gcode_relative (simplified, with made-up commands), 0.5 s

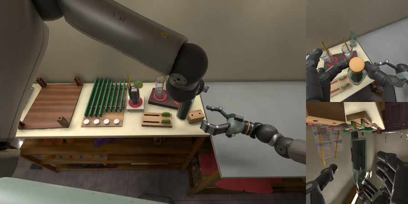R 520 -187 151, 28 96 -9, -96 28 0, 84, tips 0 -52 145, 23 49 147, 0 50 147, -23 49 146. L 547 -84 326, 73 -25 -63, -37 -93 -6, 25, tips 0 22 144, 23 -78 145, 0 -21 146, -23 -78 145. Base. Head 8 52. Camera 130 8 723, 61 9 -79, 14 -99 0

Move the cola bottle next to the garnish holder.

T1 G91 G1 X0.1 Y-0.3 Z-0.1 A0.0 B0.0 C0.0 S84.4
T2 G91 G1 X-2.2 Y-0.9 Z-19.1 A-0.1 B0.1 C-0.4 S10.1
